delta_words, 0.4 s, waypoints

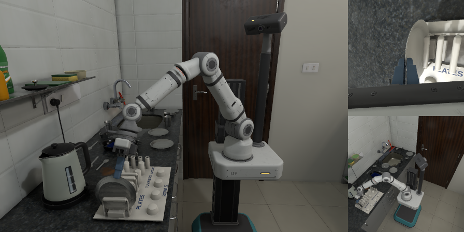R -202 409 662, -19 84 -51, -3 51 86, 4. Base. Camera 1419, 0 29 96, 100 2 0

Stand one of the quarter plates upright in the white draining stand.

R down 5 tipaway 0 close 4 B500500500
